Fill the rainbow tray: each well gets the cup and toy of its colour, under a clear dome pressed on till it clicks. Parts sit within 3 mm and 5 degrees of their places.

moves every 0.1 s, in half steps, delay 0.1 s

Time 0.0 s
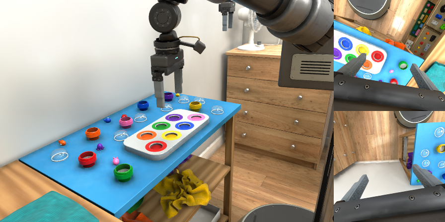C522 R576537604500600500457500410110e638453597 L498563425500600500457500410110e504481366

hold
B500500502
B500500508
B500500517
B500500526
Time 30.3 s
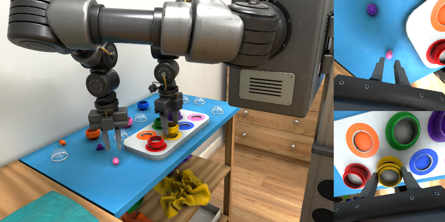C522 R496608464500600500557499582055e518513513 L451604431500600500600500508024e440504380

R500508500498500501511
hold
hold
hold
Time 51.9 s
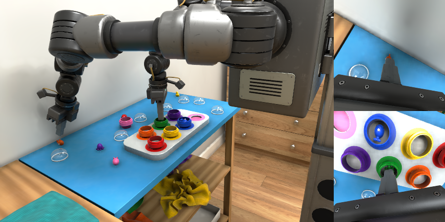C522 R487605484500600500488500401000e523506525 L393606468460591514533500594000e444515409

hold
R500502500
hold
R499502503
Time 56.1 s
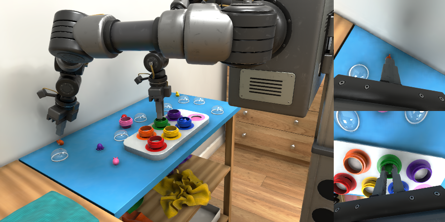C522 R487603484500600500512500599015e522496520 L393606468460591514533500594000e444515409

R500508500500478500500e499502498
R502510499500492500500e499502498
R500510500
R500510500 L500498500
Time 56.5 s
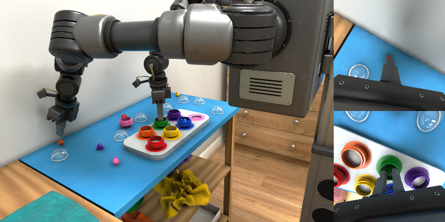C522 R487605484500600500501500600015e522497519 L393606468460591514533500594000e444515409

R500508500
R502506499500504500500
R500504500500520500500
R500502500500542500497
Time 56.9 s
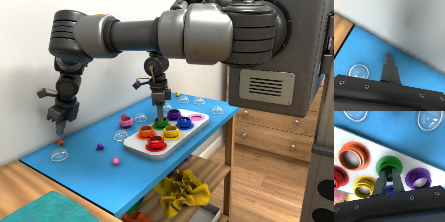C522 R487606484500600500507500600015e522498519 L393606468460591514533500594000e444515409

R500502500500566500509
R501502502500580500500
R503504501500578500500
R501502502500564500500
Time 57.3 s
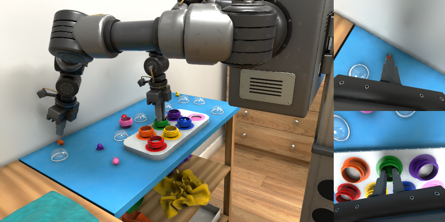C522 R487606484500600500555500584015e522503522 L393606468460591514533500594000e444515409

R500502500500538500500
hold
R500498500
R501490502500500500500
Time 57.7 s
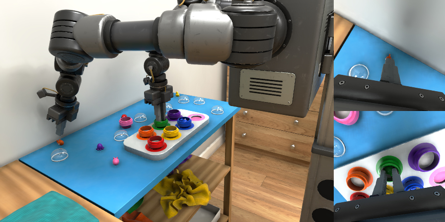C522 R487606484500600500568500573014e522504523 L393606468460591514533500594000e444515409

R501478502e504476498
R500468500500500500516
R501466497
R500470500
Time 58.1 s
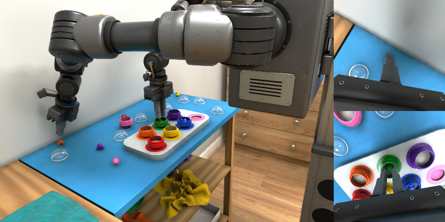C522 R487600484500600500568500573018e523499523 L393606468460591514533500594000e444515409

R500482500
hold
hold
hold
hold
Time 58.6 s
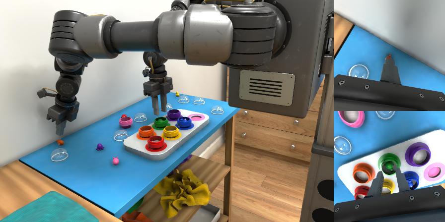C522 R487598484500600500568500573030e524497523 L393606468460591514533500594000e444515409

hold
R501504502500500500536
R501508502
R500516500
R500522500
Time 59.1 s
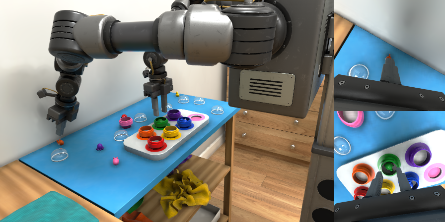C522 R487600484500600500568500573048e523499523 L393606468460591514533500594000e444515409

R502522499
R500520500
R500522500
R500528500
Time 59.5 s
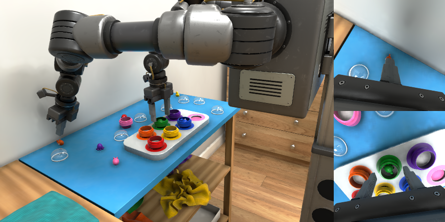C522 R487604484500600500568500573066e523502523 L393606468460591514533500594000e444515409

R502528499
R500524500
R500514500
R500508500500500500486
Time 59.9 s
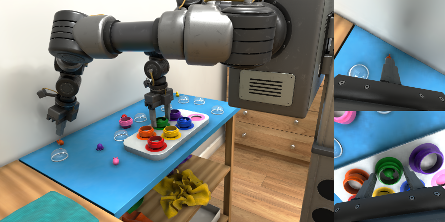C522 R487609484500600500568500573066e522506522 L393606468460591514533500594000e444515409

hold
hold
hold
R500498500500502500500
R500498500500514500500
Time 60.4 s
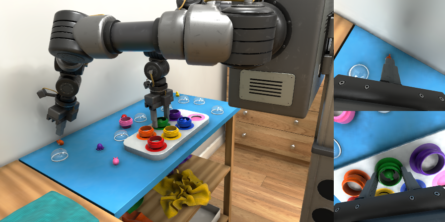C522 R487610484500600500568500573055e522506522 L393606468460591514533500594000e444515409

R500500500500526500500
R500500500500530500500
R500500500500530500500
R500500500500520500500
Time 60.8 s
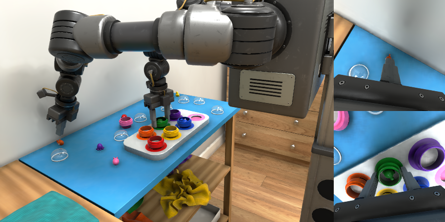C522 R487609484500600500578500562055e522508523 L393606468460591514533500594000e444515409

R500500500500508500510
hold
hold
hold
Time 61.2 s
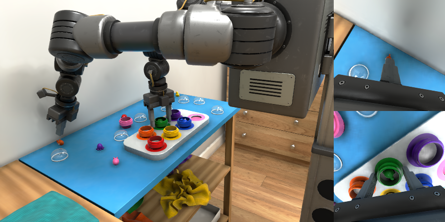C522 R487610484500600500584500555065e522508523 L393606468460591514533500594000e444515409

R502498499
R502488499
R500476500
R500464500
R502460499
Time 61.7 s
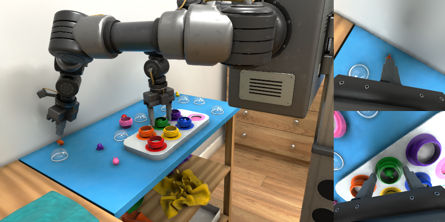C522 R487606484500600500583500555065e523505524 L393606468460591514533500594000e444515409

R500458500e504466500
R500462500e504468500
R500476500e504476498
Re502490499
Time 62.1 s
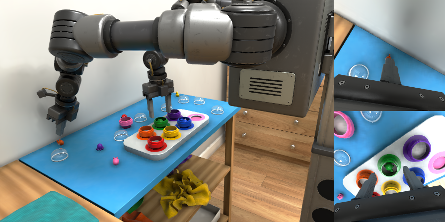C522 R487598484500600500583500555065e524499524 L393606468460591514533500594000e444515409

hold
hold
hold
hold
R483494505503492503506 L502498499501500502510
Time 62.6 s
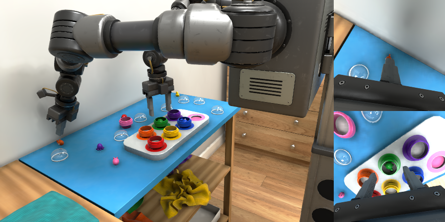C522 R487598484500600500583500555065e524499524 L393606468460591514533500594000e444515409

R457490517506484508500 L504496498
R417498530511476515500 L504490498503498503500
R385512542514468518500 L504488500504496505500
R373524545519464518500 L506488499502496505500
